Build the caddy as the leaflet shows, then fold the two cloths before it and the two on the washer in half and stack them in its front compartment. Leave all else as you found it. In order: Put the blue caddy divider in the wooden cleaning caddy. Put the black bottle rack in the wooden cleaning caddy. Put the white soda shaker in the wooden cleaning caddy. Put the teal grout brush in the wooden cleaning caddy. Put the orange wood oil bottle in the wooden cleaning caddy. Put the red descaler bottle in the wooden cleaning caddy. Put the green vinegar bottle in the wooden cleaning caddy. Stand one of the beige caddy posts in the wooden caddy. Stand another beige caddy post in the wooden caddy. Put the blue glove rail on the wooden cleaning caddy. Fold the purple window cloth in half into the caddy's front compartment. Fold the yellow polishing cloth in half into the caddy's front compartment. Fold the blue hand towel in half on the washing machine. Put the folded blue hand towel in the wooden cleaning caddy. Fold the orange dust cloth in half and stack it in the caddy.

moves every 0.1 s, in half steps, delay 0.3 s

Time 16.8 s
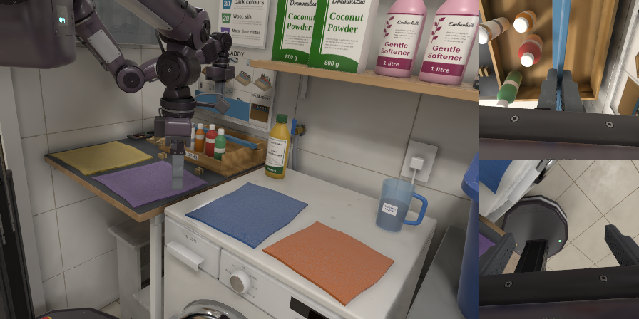C520 R474567415500600500520500402110e453473349 L487558583504600503567495574005e410535539

L505556507
L498552500500500500500
L498542498
L498528498
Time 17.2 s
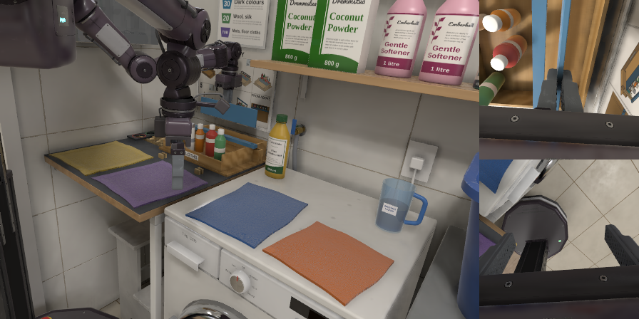C520 R474567415500600500520500402110e453473349 L493569591500600500563500578005e419527540

L498518498
L498508498
hold
hold
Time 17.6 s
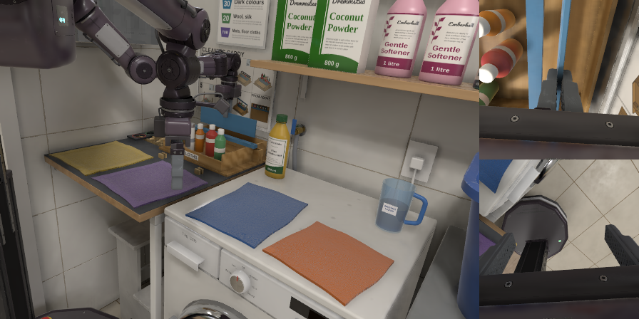C520 R474567415500600500520500402110e453473349 L493576591500600500563500578005e420527539

hold
hold
hold
L496496497
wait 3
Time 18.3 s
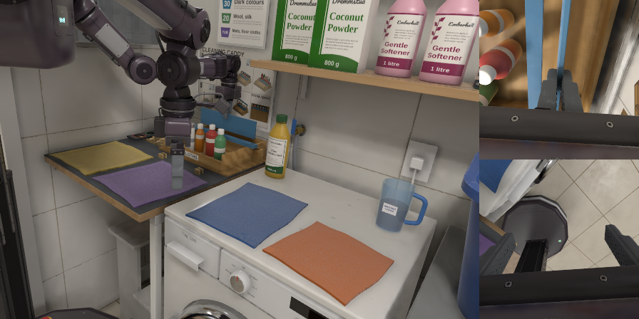C520 R474567415500600500520500402110e453473349 L493577590500600500563500578005e419528539

L498498498
L498504498
L500508498
L500508498
L498508498
L496508499
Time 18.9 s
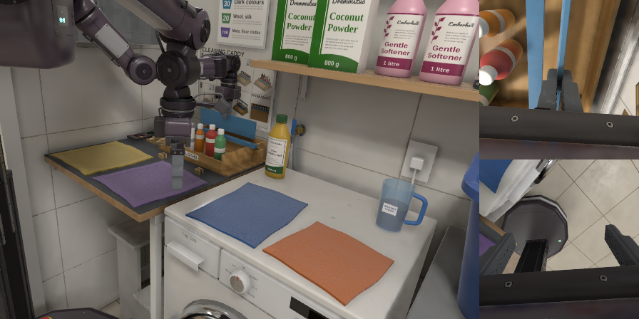C520 R474567415500600500520500402110e453473349 L493578590500600500563500578005e419528539

L496508499
L498508498
L498508498
L498508498
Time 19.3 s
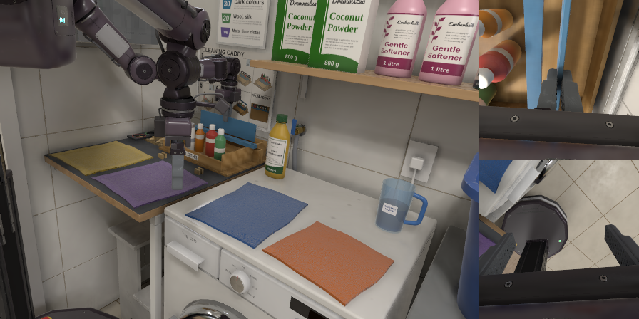C520 R474567415500600500520500402110e453473349 L493580590500600500563500578005e420528538

L498508498
L498508498
L498508498
L498510498
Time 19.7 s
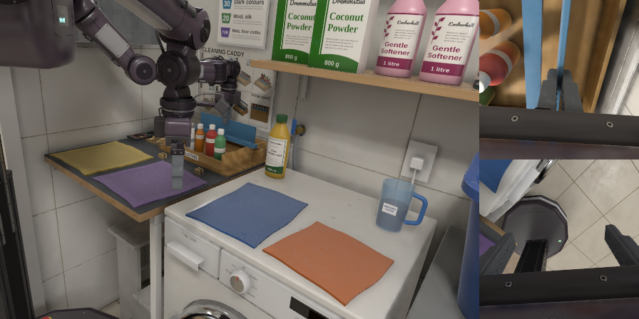C520 R474567415500600500520500402110e453473349 L493582590500600500563500578005e420528538

L498508498
L498508498
L498508498
L496508499
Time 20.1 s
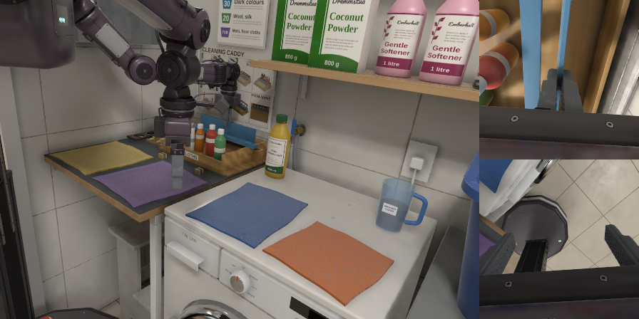C520 R474567415500600500520500402110e453473349 L493585590500600500563500578005e420528538

L496508499
L498508498
L498508498
L498508498
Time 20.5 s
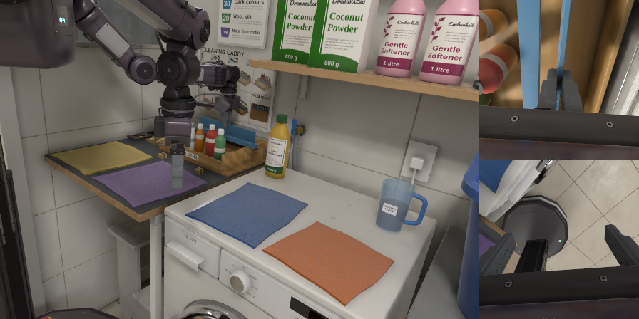C520 R474567415500600500520500402110e453473349 L493587590500600500563500578005e420528537

L498508498500502500500
L498506498
L498508498
L498508498
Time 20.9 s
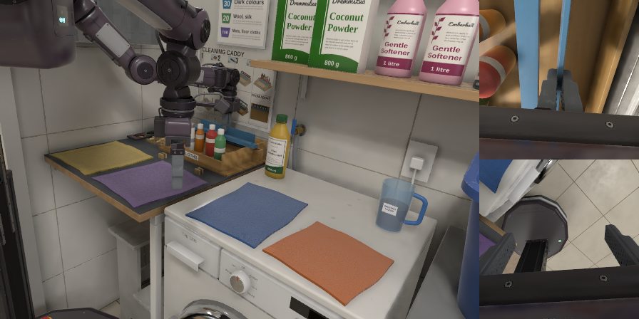C520 R474567415500600500520500402110e453473349 L493590590500600500563500578005e421528537

L498508498
L498508500
L498508498
L498506498
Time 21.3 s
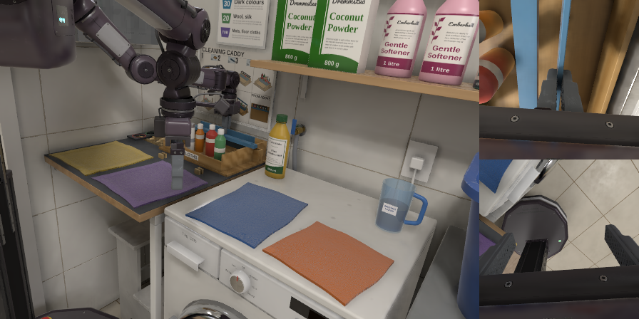C520 R474567415500600500520500402110e453473349 L493592590500600500563500577005e421527537

L498508498
L498508498
L498508498
L498508498
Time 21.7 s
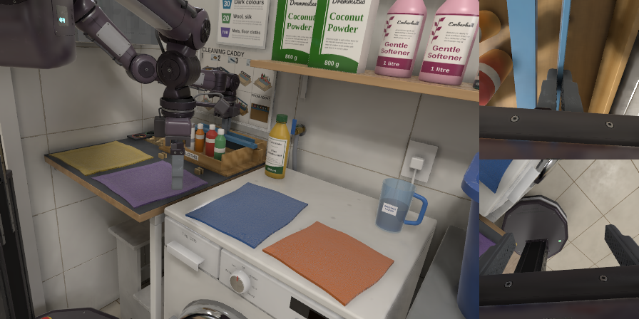C520 R474567415500600500520500402110e453473349 L493595590500600500563500577005e422527537

L498508498
L496508499
L496510499
L496516499
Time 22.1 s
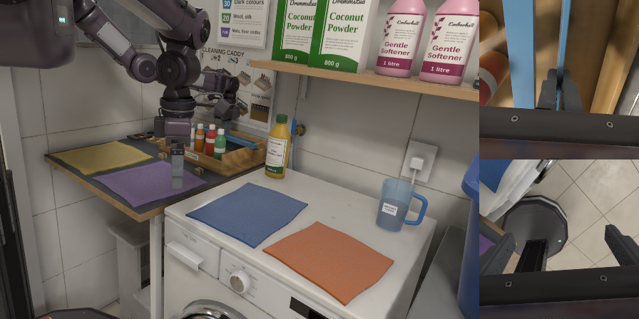C520 R474567415500600500520500402110e453473349 L493598590500600500563500577005e422526537

L498498500
hold
hold
hold
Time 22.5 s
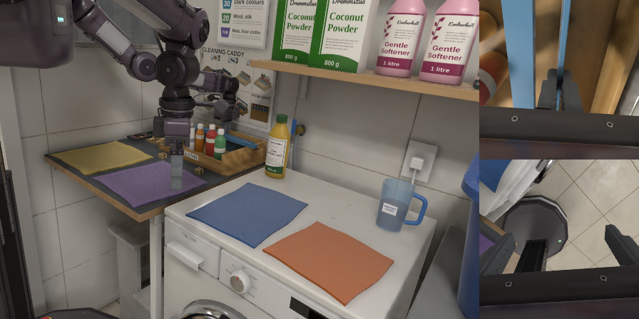C520 R473567414500600500520500402110e453473349 L493598590500600500563500577005e423525538

hold
hold
L496502499
L496504499
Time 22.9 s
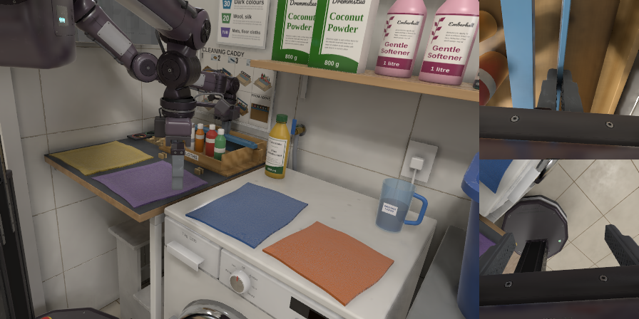C520 R474567415500600500520500402110e453473349 L493598590500600500563500577005e422526537

L496508499
L498510498
L496512499
L496514499
hold
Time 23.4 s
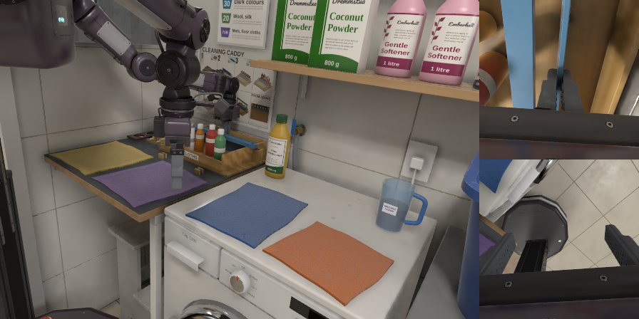C520 R474567415500600500520500402110e453473349 L493598590500600500563500577005e422526537

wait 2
L496508499
L496502499500500500510
L496500499500500500509
hold
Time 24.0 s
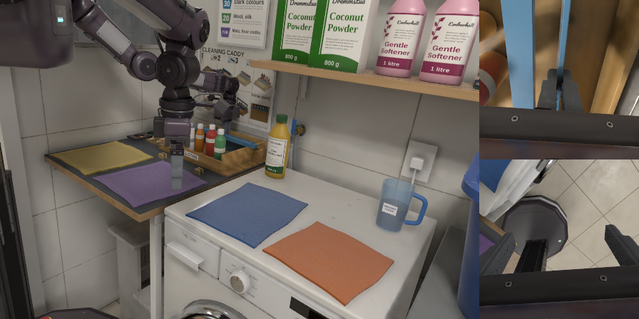C520 R474567414500600500520500402110e453473349 L493598590500600500563500577005e423525538

hold
hold
hold
hold
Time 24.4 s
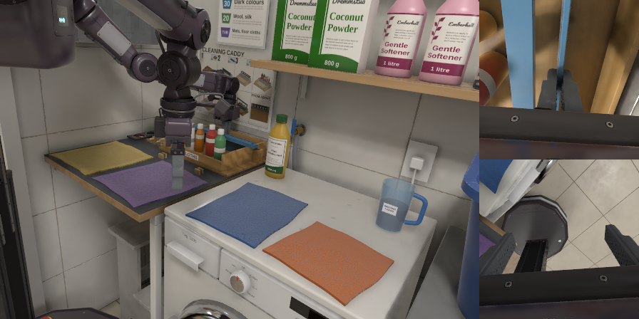C520 R474567415500600500520500402110e453473349 L493598590500600500563500578005e422526537

hold
hold
L498496498
L498494498
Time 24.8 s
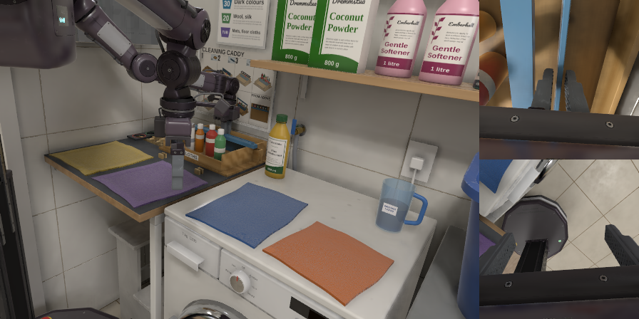C520 R474567415500600500520500402110e453473349 L493598590500600500563500577014e422526537

hold
hold
hold
L496484499
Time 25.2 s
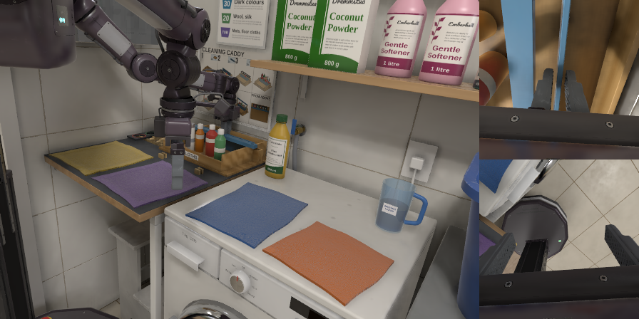C520 R474567415500600500520500402110e453473349 L493597590500600500563500577014e422526537

L496468499
L498454498
L492444501500500500510
L472444516502500502500
L450454531503500506523
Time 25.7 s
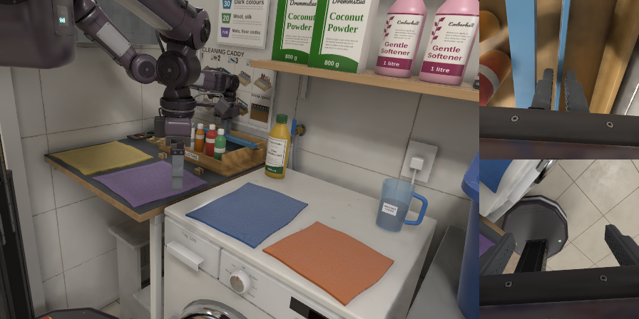C520 R474567415500600500520500402110e453473349 L493594590500600500563500577014e421527537

L435470545503500506500
L428486550505500505532
L424494548505500507500
L423494546505500507513
